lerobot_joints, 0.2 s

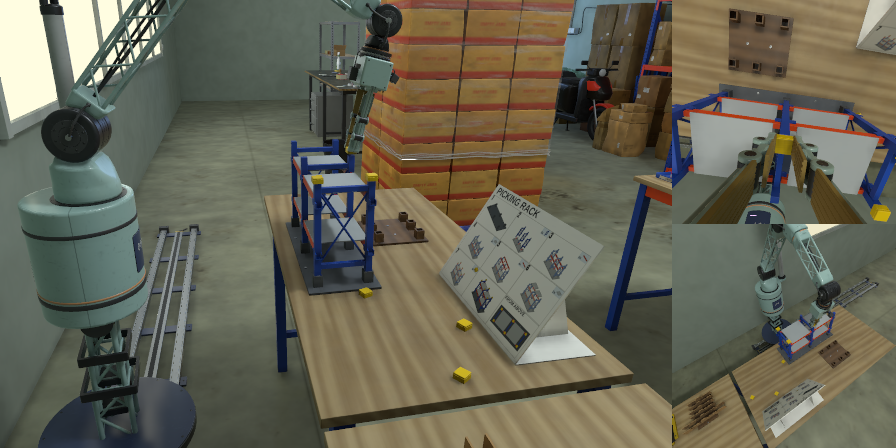R joints 8 35 89 -1 69 -3, 769 -110 346, -23 2 -97, -8 -100 0, 26. Torso joints 221. Base. Camera 294 -1469 658, 28 89 -37, 96 -29 1
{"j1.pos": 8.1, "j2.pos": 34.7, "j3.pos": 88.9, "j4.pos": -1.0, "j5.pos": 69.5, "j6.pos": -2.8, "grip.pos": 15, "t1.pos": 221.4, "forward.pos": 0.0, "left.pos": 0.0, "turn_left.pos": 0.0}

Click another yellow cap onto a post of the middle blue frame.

{"j1.pos": 8.0, "j2.pos": 35.3, "j3.pos": 89.1, "j4.pos": -1.0, "j5.pos": 68.7, "j6.pos": -2.8, "grip.pos": 9, "t1.pos": 221.4, "forward.pos": 0.0, "left.pos": -0.1, "turn_left.pos": 0.0}
